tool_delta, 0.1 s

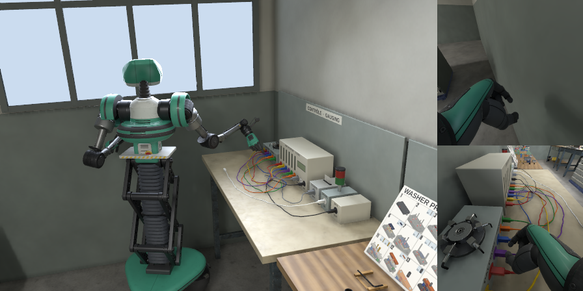R 258 775 2319, 57 82 12, 2 13 -99, 2, tips 15 42 120, 14 71 126, 7 45 62, -10 43 56, -22 41 51. L -754 750 2366, -6 81 59, 99 -2 13, 13, tips 15 -27 125, 15 -66 125, 6 -43 74, -10 -40 66, -22 -39 60. Base. Camera 850, -1 30 95, 100 5 0

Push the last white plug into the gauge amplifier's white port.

R483501464500500500506t500491503i501497499m500499506r500498503l500499503 L500500500500500500501t500500500i500500500m500500500r500500500l500500500 B500500500
